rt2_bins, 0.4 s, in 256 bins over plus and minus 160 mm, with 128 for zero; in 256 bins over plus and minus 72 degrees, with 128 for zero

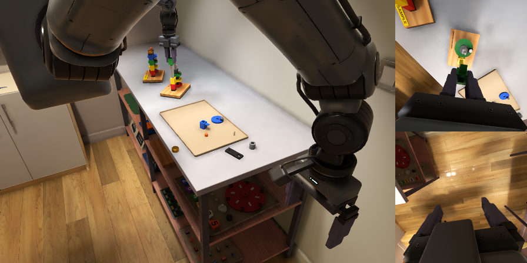R 346 -524 259, 0 0 -100, 0 -100 0, 94. L 481 575 196, 0 0 -100, 70 -71 0, 23. Base. Camera 23 -733 686, 34 75 -57, 90 -43 -3

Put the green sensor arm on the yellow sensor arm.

0 128 128 128 128 128 128 0 128 128 120 128 127 128 254 128 128 128
